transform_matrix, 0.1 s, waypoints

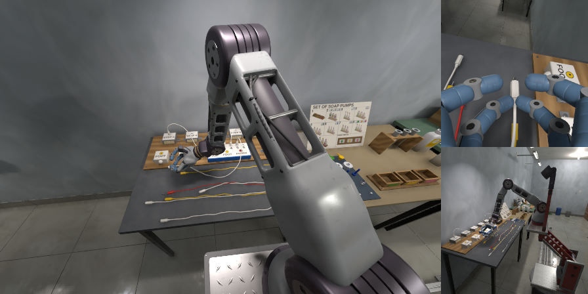R 708 369 120, 6 85 -53, 97 7 22, 22, tips 18 -19 131, 18 19 130, -18 8 146, -18 -9 146. Base. Head -6 45. Camera 231 182 692, 71 -7 -70, -10 -100 0
matrix: -0.228 0.972 0.059 0.708 0.529 0.073 0.845 0.369 0.817 0.224 -0.531 0.120; gripper: 0.022; thumb: 0.018 -0.019 0.131; index: 0.018 0.019 0.130; middle: -0.018 0.008 0.146; ring: -0.018 -0.009 0.146
base: 0.000 0.000 0.000
head: -0.100 0.780

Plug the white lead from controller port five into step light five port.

matrix: -0.401 0.902 0.158 0.760 0.550 0.099 0.829 0.400 0.732 0.419 -0.536 0.166; index: 0.018 0.020 0.131; middle: -0.018 -0.004 0.140; ring: -0.018 0.004 0.140
head: -0.115 0.777
